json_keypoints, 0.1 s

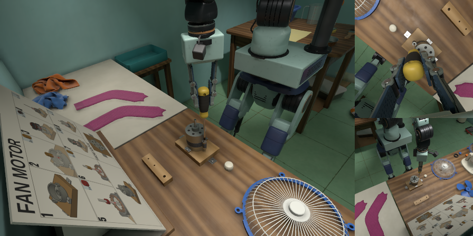R 434 38 1005, 2 3 -100, 83 -56 0, 31. Base. Camera 789 385 1338, -46 -63 -63, -76 65 -10
{"arm": {"points": [431.2, 34.0, 1125.1, 412.8, 52.1, 1005.2, 454.5, 23.6, 1005.1]}, "base": [0.0, 0.0, 0.000]}

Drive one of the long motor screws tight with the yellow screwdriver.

{"arm": {"points": [428.7, 36.8, 1123.1, 424.0, 57.1, 1003.2, 441.7, 20.9, 1003.1]}}
